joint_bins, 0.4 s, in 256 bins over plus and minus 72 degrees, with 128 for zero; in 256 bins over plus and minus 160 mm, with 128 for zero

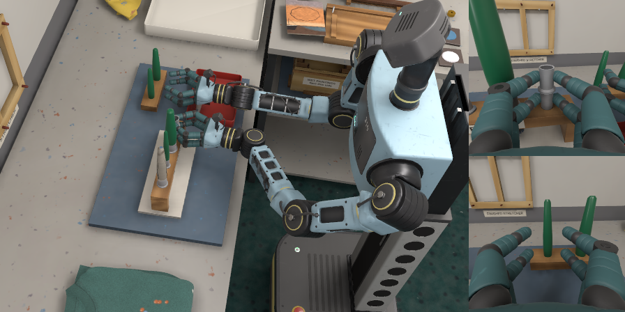R joints -1 4 6 92 -36 -2 130, 617 -321 112, 99 -13 0, -13 -99 0, 41, tips 19 -28 131, 19 29 131, -19 29 131, -19 -28 131. L joints 35 -10 -73 61 115 55 8, 580 -150 135, 98 -20 1, -20 -98 -2, 12, tips 19 14 130, 19 -15 131, -19 -14 131, -19 14 131. Torso joints 679. Base. Camera 468 910 1469, -3 -59 -81, -100 -4 7

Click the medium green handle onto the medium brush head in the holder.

142 128 129 112 128 131 126 64 128 129 128 128 126 128 128 124 127 128 132 127 128 128 128 128 128 128 128 0 128 128 128 128 128 128 128 128 128 128 128 128 128 128 128 128
